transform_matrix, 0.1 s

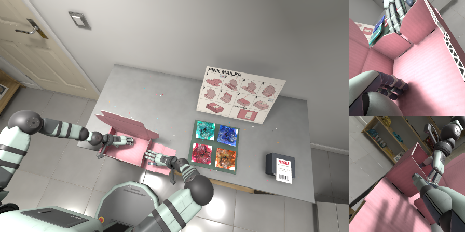R 406 -195 818, 3 21 -98, 16 97 21, 25, tips 47 87 62, 23 121 82, 3 129 86, -15 122 82. L 448 28 813, 2 -2 -100, -42 91 -2, 78, tips 13 6 105, 17 -84 105, 4 -85 105, -11 -85 102. Base. Camera 291 -316 1819, 38 10 -92, 25 -97 0
right matrix: -0.987 0.157 0.027 0.406 0.159 0.965 0.208 -0.195 0.006 0.210 -0.978 0.818; gripper: 0.025; thumb: 0.047 0.087 0.062; index: 0.023 0.121 0.082; middle: 0.003 0.129 0.086; ring: -0.015 0.122 0.082
left matrix: -0.905 -0.424 0.016 0.448 -0.424 0.905 -0.018 0.028 -0.007 -0.023 -1.000 0.813; gripper: 0.078; thumb: 0.013 0.006 0.105; index: 0.017 -0.084 0.105; middle: 0.004 -0.085 0.105; ring: -0.011 -0.085 0.102
base: 0.000 0.000 0.000

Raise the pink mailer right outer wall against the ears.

right matrix: -0.972 0.229 0.057 0.392 0.236 0.936 0.261 -0.221 0.007 0.267 -0.964 0.815; index: 0.023 0.121 0.081; middle: 0.003 0.128 0.086
left matrix: -0.906 -0.424 0.005 0.445 -0.424 0.906 -0.001 0.031 -0.004 -0.003 -1.000 0.803; gripper: 0.063; thumb: 0.014 0.002 0.106; middle: 0.003 -0.084 0.106
